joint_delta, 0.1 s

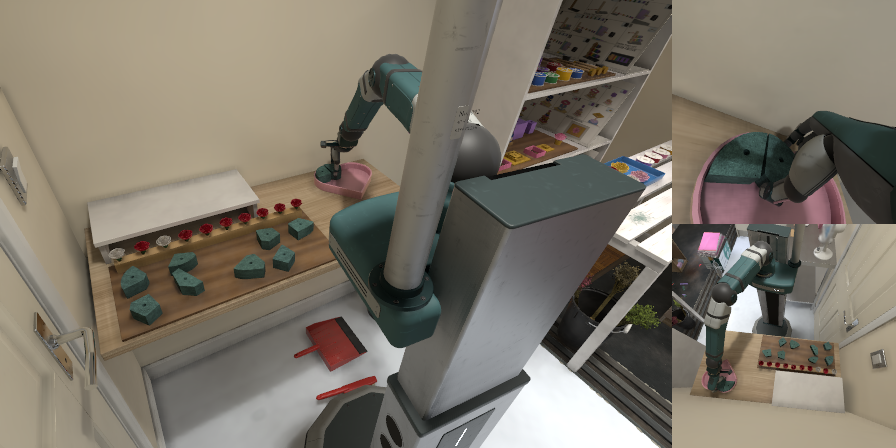R joints 11 79 59 4 7, 771 -116 48, 2 7 -100, 96 -29 0, 40, tips 15 9 124, 14 84 125, 6 44 71. Torso joints 833. Base. Camera -331 417 734, 70 -36 -61, -41 -91 6

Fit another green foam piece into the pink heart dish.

R500503497498500485t500502500i500497500m500500500
